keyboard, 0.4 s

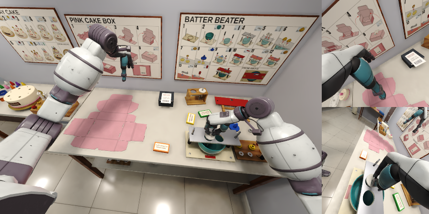R 270 577 355, -1 100 0, -93 0 37, 0, tips 22 46 153, 24 73 154, 9 56 79. L -199 400 665, 0 100 0, -12 0 -99, 119, tips 21 13 152, 30 -130 154, 6 -130 154. Base. Camera 748, 0 73 68, 100 0 0

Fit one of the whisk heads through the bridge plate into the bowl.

R> f12 s1 j1
